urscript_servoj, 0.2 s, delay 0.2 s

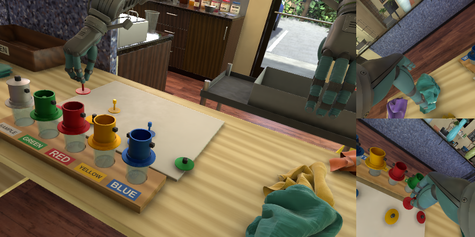R joints 12 47 -24 96 27 -56 34, 554 -372 168, 0 -1 -100, 99 -12 0, 4, tips 15 36 124, 24 54 126, 6 56 125, -10 42 57. L joints 61 50 -69 104 41 -70 56, 596 206 323, 0 0 -100, -100 0 0, 96, tips 15 12 123, 21 -106 124, 4 -106 125, -13 -107 122. Torso joints 547. Camera 1085 153 471, -81 -32 -49, -44 88 15
servoj([0.2025, 0.8153, -0.4255, 1.6722, 0.4714, -0.9760, 0.6001]) # right
rq_move(246) # right
set_thumb([0.015, 0.036, 0.124]) # right
set_index([0.024, 0.054, 0.126]) # right
set_middle([0.006, 0.056, 0.125]) # right
set_ring([-0.010, 0.042, 0.057]) # right
servoj([1.0569, 0.8641, -1.2122, 1.8198, 0.7222, -1.2144, 0.9774]) # left
rq_move(0) # left
set_thumb([0.015, 0.012, 0.123]) # left
set_index([0.021, -0.106, 0.124]) # left
set_middle([0.004, -0.106, 0.125]) # left
set_ring([-0.013, -0.107, 0.122]) # left
set_torso([0.547])

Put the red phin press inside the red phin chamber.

servoj([0.4695, 0.6434, -0.5091, 1.5124, 0.4472, -1.0982, 0.5297]) # right
rq_move(255) # right
set_thumb([0.017, 0.050, 0.120]) # right
set_index([0.022, 0.047, 0.123]) # right
set_middle([0.005, 0.049, 0.122]) # right
set_ring([-0.010, 0.043, 0.056]) # right
servoj([1.0571, 0.8646, -1.2118, 1.8196, 0.7233, -1.2138, 0.9767]) # left
